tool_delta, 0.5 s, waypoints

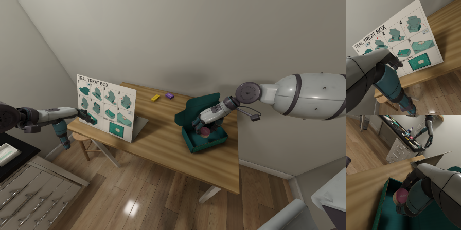R 163 476 350, -6 100 3, -99 -6 -8, 43, tips 21 23 153, 30 89 155, 6 85 155. L -421 428 308, -1 100 -1, -19 -1 -98, 119, tips 21 14 152, 29 -128 154, 6 -131 154. Base. Head -24 46. Camera 584, 0 72 69, 100 0 0

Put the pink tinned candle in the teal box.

R503506503499500499485t500510499i500494499m501496499 L500500500500500500500t500500500i500498500m500500500 B500500500
